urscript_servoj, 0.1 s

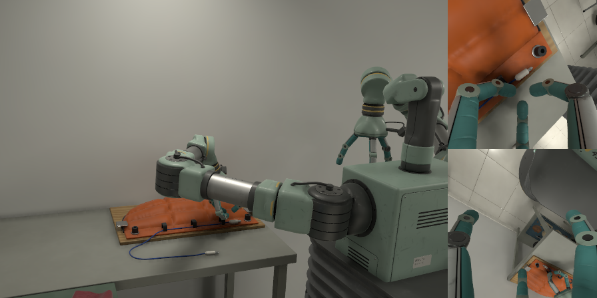R joints 112 27 -62 124 -103 137 146, 295 -106 257, 0 0 -100, 0 100 0, 142, tips 0 -82 147, 71 41 147, -71 41 147. L joints 95 47 -94 88 -95 94 -90, 528 221 57, -7 -38 -92, -16 -91 38, 24, tips 0 20 133, 17 -10 133, -17 -9 133. Torso joints 208. Base. Camera -678 777 607, 89 -39 -24, -40 -92 3
servoj([1.9581, 0.4770, -1.0873, 2.1588, -1.7955, 2.3950, 2.5431]) # right
rq_move(0) # right
set_thumb([0.000, -0.082, 0.147]) # right
set_index([0.071, 0.041, 0.147]) # right
set_middle([-0.071, 0.041, 0.147]) # right
servoj([1.6619, 0.8275, -1.6388, 1.5330, -1.6644, 1.6488, -1.5736]) # left
rq_move(212) # left
set_thumb([0.000, 0.020, 0.133]) # left
set_index([0.017, -0.010, 0.133]) # left
set_middle([-0.017, -0.009, 0.133]) # left
set_torso([0.208])
set_base([0.000, 0.000, 0.0000])

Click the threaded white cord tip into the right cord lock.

servoj([1.6472, 0.8080, -1.6365, 1.5287, -1.6683, 1.6304, -1.5526]) # left
set_index([0.018, -0.010, 0.133]) # left
set_middle([-0.018, -0.010, 0.133]) # left
set_base([0.000, 0.000, -0.0003])
